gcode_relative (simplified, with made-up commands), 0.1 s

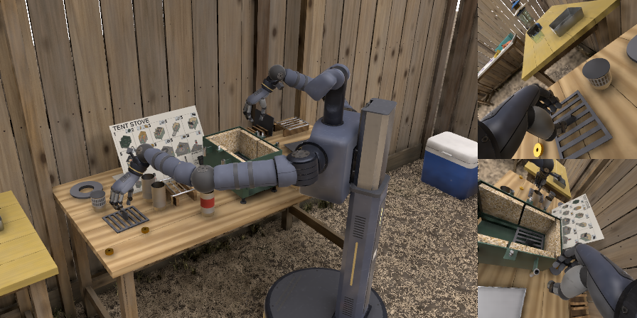R 475 -231 962, -4 -1 -100, 74 67 -4, 29, tips 15 25 125, 21 68 126, 4 69 126, -13 69 122, -28 72 110. L 716 413 792, 1 1 -100, -40 -92 -1, 28, tips 15 -26 124, 21 -68 125, 4 -68 125, -12 -69 122, -27 -70 109. Base. Camera -454 1631 1836, 42 -78 -46, -88 -48 1

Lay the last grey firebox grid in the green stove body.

T1 G91 G1 X0.0 Y0.0 Z0.0 A0.0 B0.0 C0.0 S29.4
T2 G91 G1 X-1.3 Y0.2 Z-0.6 A0.0 B0.0 C0.4 S27.7
